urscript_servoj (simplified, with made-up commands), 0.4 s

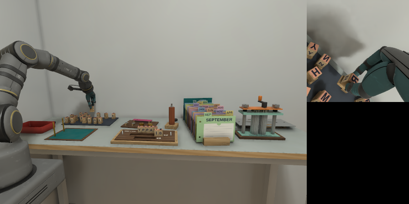R joints -25 38 -35 80 35 34 -21, 637 25 86, 1 0 -100, 100 2 1, 6, tips 13 25 105, 13 51 106, 6 37 54. Torso joints 441. Base. Camera -308 -474 292, 98 12 -18, 12 -99 -2
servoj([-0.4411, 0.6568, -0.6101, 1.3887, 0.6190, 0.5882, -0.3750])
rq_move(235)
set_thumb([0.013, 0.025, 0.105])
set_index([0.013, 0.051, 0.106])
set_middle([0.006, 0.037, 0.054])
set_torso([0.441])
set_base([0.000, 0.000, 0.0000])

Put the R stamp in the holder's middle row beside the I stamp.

servoj([-0.7799, 0.7749, -1.0346, 1.4702, 0.4931, 0.6556, 0.2980])
rq_move(255)
set_thumb([0.013, 0.035, 0.102])
set_index([0.014, 0.041, 0.103])
set_middle([0.005, 0.037, 0.054])
set_torso([0.442])
set_base([0.000, 0.000, -0.0002])
